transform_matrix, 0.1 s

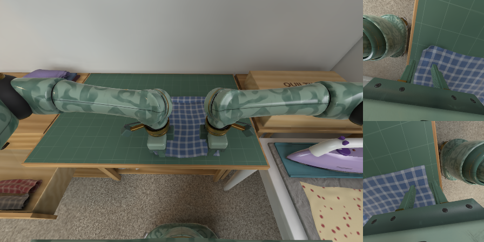R 403 -100 850, 1 0 -100, -100 1 -1, 41. L 400 67 849, 0 0 -100, 100 -1 0, 41. Base. Head 0 52. Camera 177 0 1284, 62 0 -78, 0 -100 0
right matrix: -0.007 -1.000 0.007 0.403 -1.000 0.007 0.000 -0.100 0.000 -0.007 -1.000 0.850; gripper: 0.041
left matrix: 0.009 1.000 -0.002 0.400 1.000 -0.009 -0.004 0.067 -0.004 -0.002 -1.000 0.849; gripper: 0.041
base: 0.000 0.000 0.000
head: 0.002 0.901

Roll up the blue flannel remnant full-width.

right matrix: -0.007 -1.000 0.007 0.403 -1.000 0.007 0.000 -0.100 0.000 -0.007 -1.000 0.846
left matrix: 0.009 1.000 -0.002 0.401 1.000 -0.009 -0.004 0.068 -0.004 -0.001 -1.000 0.843
head: 0.002 0.902
